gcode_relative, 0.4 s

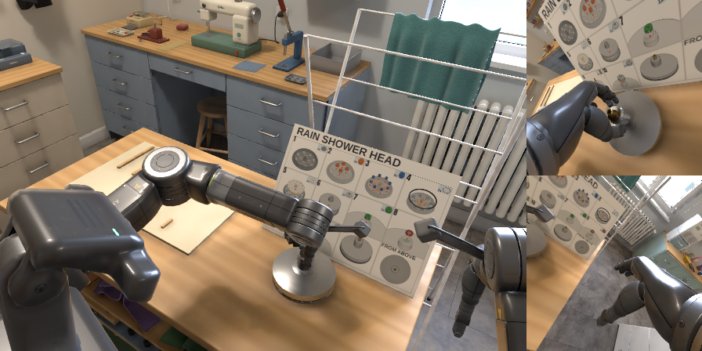R 557 -278 254, 0 0 -100, 97 24 0, 96, tips 15 -12 123, 21 106 124, 4 106 125, -13 107 122, -28 104 102. L 573 46 80, 0 -1 -100, -72 -69 0, 46, tips 15 -16 124, 24 -77 126, 6 -77 125, -10 -41 66, -22 -39 60. Base. Camera 61 -323 748, 57 58 -58, 73 -68 3

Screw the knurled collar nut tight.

T1 G91 G1 X-0.1 Y0.5 Z0.2
T2 G91 G1 X-0.3 Y0.2 Z0.5 A0.0 B-0.1 C0.7 S44.8
T2 M100 (thumb) 0.0 -1.6 0.0
T2 M100 (index) -0.8 2.2 0.0
T2 M100 (middle) 0.0 2.2 0.0
